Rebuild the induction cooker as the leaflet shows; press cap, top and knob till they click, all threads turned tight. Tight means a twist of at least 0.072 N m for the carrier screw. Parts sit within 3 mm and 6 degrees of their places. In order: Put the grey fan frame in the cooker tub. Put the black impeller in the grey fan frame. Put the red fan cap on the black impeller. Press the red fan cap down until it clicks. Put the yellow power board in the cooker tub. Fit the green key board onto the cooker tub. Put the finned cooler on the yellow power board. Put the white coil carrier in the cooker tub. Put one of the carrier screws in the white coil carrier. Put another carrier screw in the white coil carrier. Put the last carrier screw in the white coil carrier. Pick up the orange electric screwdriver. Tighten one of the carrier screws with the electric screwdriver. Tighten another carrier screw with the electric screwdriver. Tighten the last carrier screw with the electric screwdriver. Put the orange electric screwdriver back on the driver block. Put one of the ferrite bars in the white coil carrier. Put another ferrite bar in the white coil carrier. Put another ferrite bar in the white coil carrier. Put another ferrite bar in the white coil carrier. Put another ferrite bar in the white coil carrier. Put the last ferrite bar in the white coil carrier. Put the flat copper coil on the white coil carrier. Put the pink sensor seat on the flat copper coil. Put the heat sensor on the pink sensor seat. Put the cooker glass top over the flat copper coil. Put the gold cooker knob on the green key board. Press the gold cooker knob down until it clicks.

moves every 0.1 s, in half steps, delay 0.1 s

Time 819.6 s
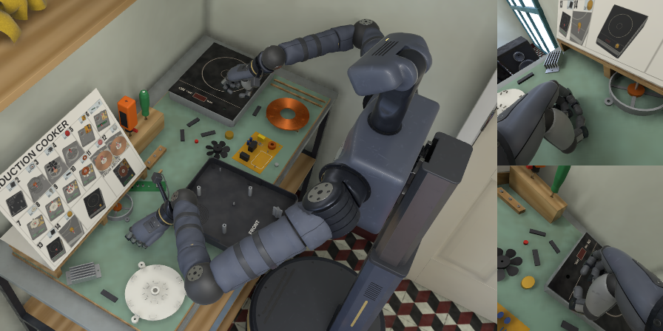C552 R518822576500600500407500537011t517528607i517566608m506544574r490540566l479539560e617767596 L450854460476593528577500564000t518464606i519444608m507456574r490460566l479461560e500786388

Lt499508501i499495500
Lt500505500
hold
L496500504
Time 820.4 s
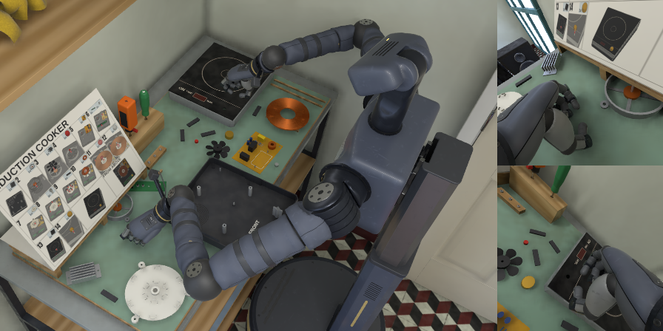C552 R518822576500600500407500537011t517528607i517566608m506544574r490540566l479539560e617767596 L447854462478594526577500564014t517474606i517434607m507456574r490460565l479461559e499786392

L479496522495500495500t500500501i499497501r500500502l500500502
L484500518494500497500m500500502r500500502l500500502
L486502515496500498500
L488502515498500498500
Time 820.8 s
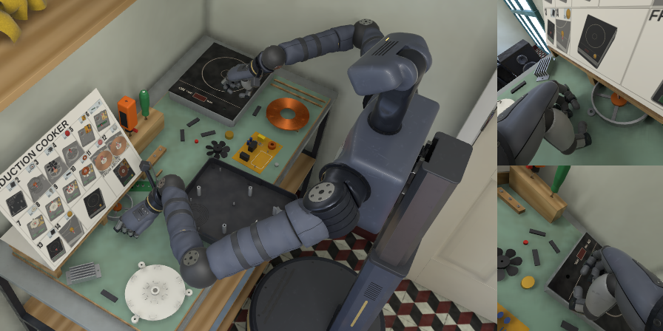C552 R518822576500600500407500537011t517528607i517566608m506544574r490540566l479539560e617767596 L442853466482596521576500565013t517472607i517433608m506456574r490460566l479461560e497786399

L488504513498500498500
L490504513
L490502513
L493502511
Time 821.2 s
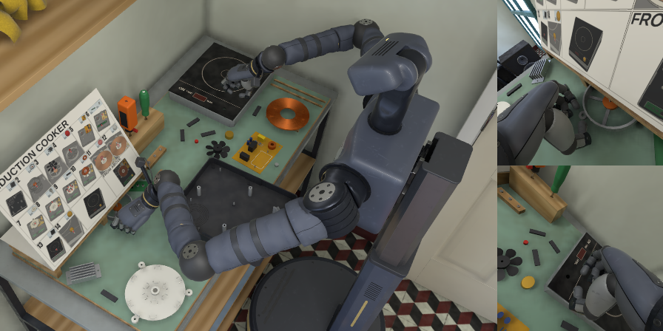C552 R518822576500600500407500537011t517528607i517566608m506544574r490540566l479539560e617767596 L440854469484597520576500565012t517472607i517433608m506456574r490460566l479461560e496787404

hold
hold
Lt500498500i500502500
Lt500495500i501505500
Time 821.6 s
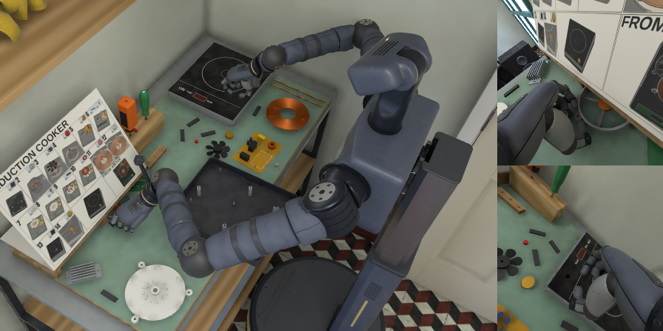C552 R518822576500600500407500537011t517528607i517566608m506544574r490540566l479539560e617767596 L439854471484597520576500564012t517472607i517433608m506456574r490460566l479461560e496787405

Li501505500
Li500505500
Li500505500
Lt500499500i500505500
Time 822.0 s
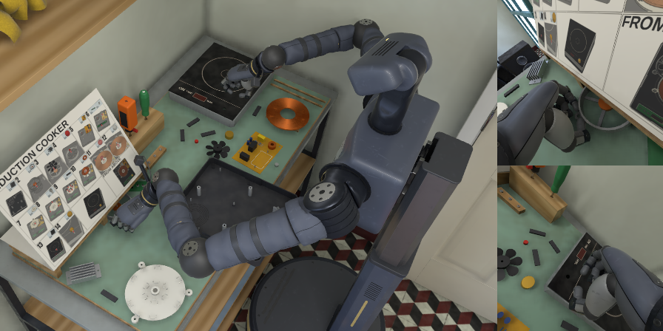C552 R518822576500600500407500537011t517528607i517566608m506544574r490540566l479539560e617767596 L439854471483597520576500564005t517467607i518439608m506456574r490460566l479461560e496787405

Lt500498500i501506500
Lt500501499i500501499
L500500500t501497497i501504497m500500499r500500499l500500499
Lt501493496i502507495m500500497r500500497l500500497
Lt501491496i502508495l501500497
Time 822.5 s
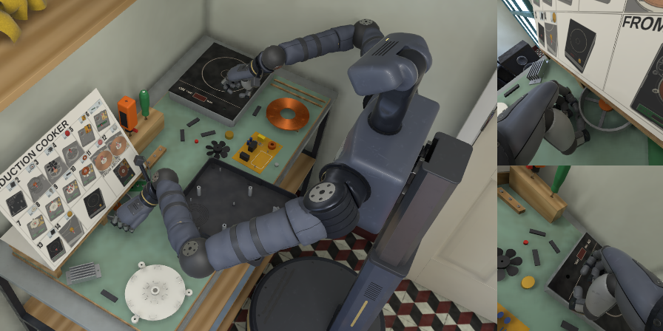C552 R518822576500600500407500537011t517528607i517566608m506544574r490540566l479539560e617767596 L439854471484597520576500565004t518468606i518442608m506456573r490460565l479461559e496787405

Lt501490496i502510495m500500497r500500497
Li501510495m500500497r500500497l501499497
Lt500494497i500507496m500500497
Lt500496498i500505497m500500497r500500497l500500498
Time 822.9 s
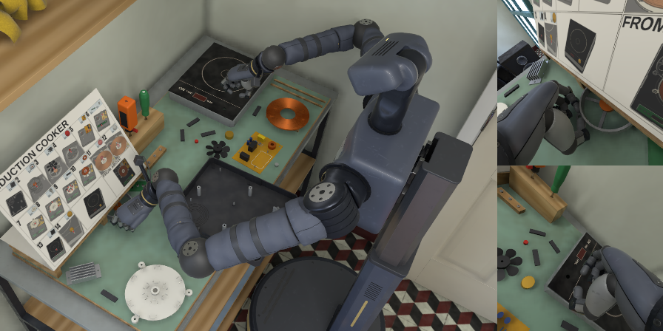C552 R518822576500600500407500537011t517528607i517566608m506544574r490540566l479539560e617767596 L439854471483597520576500565003t518467607i520442609m506456570r490460562l479461556e496787405

Lm500500497r500500497l500500498
L505500495m500500497
L511500489m500500497r499499498
L516500484m500499498l500499499e500494482
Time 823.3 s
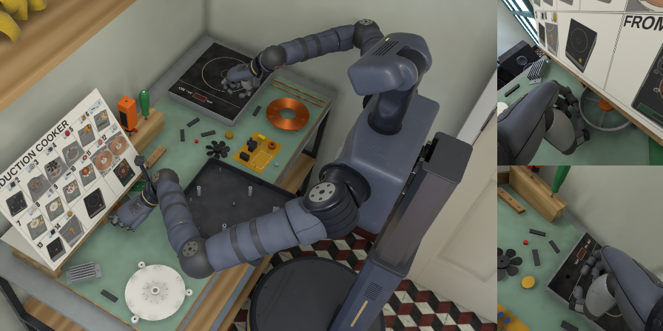C552 R518822576500600500407500537011t517528607i517566608m506544574r490540566l479539560e617767596 L440854470483597520576500565003t518467607i519442609m506456565r491460558l479460553e496787405

L518500484
L518500482
L520500480500502500500r500498499l500499499
L523500476500504500500
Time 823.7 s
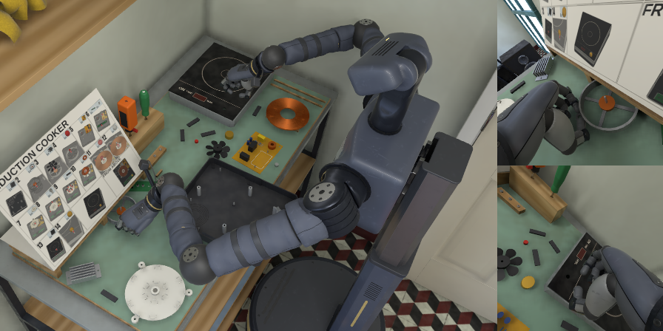C552 R518822576500600500407500537011t517528607i517566608m506544574r490540566l479539560e617767596 L443854467483597520576500564004t518467607i519442608m506455564r490459557l478459552e497786401

L523500473500504500500
L523500473500506500500
L523500473500506500500
L524500471500508500500
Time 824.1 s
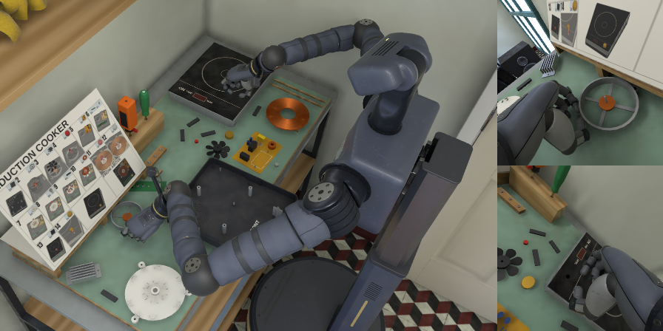C552 R518822576500600500407500537011t517528607i517566608m506544574r490540566l479539560e617767596 L448854461484597521579500561004t518467607i519442608m506455564r490458556l478458551e498786394

L522500470500508500500
L520500470500508500500e506482464
L520500468500510500500
L518500468500510500500
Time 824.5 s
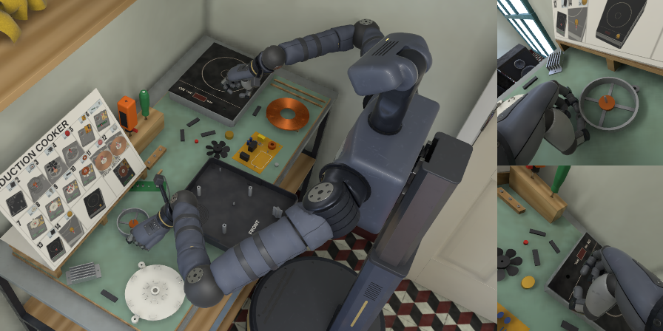C552 R518822576500600500407500537011t517528607i517566608m506544574r490540566l479539560e617767596 L453854455485596521582500557004t518467607i519442608m506455564r490458556l478458551e500783386

L518500468500510498500
L518500470500510500500
L516500470500510500500
L512500479500508500500
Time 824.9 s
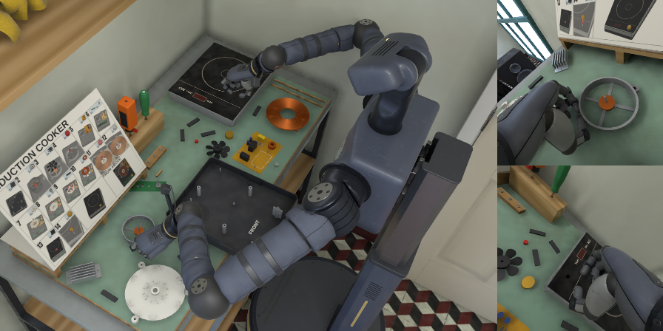C552 R518822576500600500407500537011t517528607i517566608m506544574r490540566l479539560e617767596 L456854449487597522586500551004t518467607i519442608m506455564r490458556l478458551e503780378

hold
hold
hold
Lt500497498i500504498
Lt500499500i500501500
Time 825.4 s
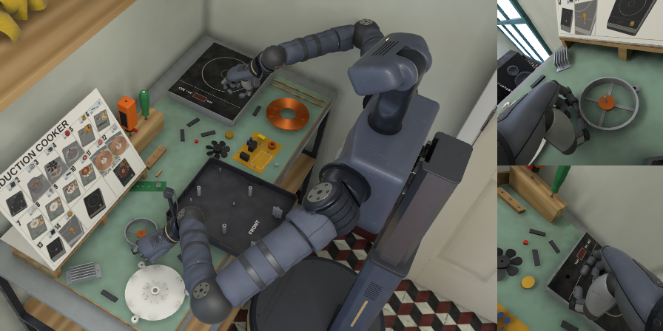C552 R518822576500600500407500537011t517528607i517566608m506544574r490540566l479539560e617767596 L458854446487597523588500548004t518467607i518442608m506455564r490458556l478458551e504778374

Lt500501500i500499500
Lt500503500i500497500
Lt500505501i500496500
Lt500506501i499493500m500500501r500500501l500500501
Lt500503499m500501505r500501502l501502503
Li499496499m500501507r500502506l501503503
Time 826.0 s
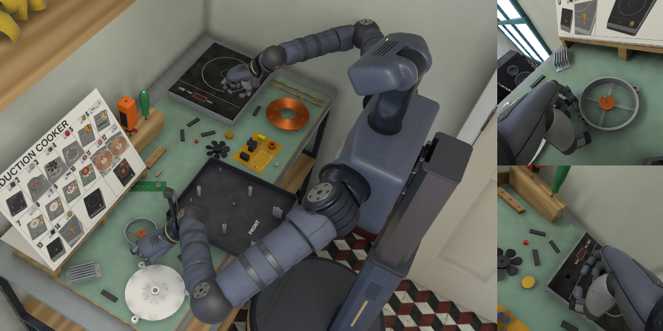C552 R518822576500600500407500537011t517528607i517566608m506544574r490540566l479539560e617767596 L458854446487597523588500548011t518472607i518437609m506455564r490458557l478458551e504778375

Lm500501507r500501504l501503504
Lm500500505l500501505
L500492500r500500502l500499504
L500472500m500500502l500499503
